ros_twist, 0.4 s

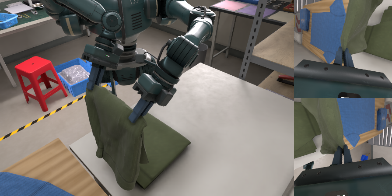R 471 -137 1113, 44 -44 -78, 44 -66 61, 7. L 643 -25 1111, 14 -62 -77, -43 66 -61, 7. Base. Camera 1069 -60 1525, -76 12 -63, 19 98 -4

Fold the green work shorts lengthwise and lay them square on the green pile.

right_twist: {linear: {x: 0.000, y: 0.000, z: 0.000}, angular: {x: 0.00, y: 0.00, z: 0.00}}
right_gripper: {position: 0.007}
left_twist: {linear: {x: 0.000, y: 0.000, z: 0.000}, angular: {x: 0.00, y: 0.00, z: 0.00}}
left_gripper: {position: 0.006}
cmd_vel: {linear: {x: 0.000, y: 0.000}, angular: {z: 0.000}}
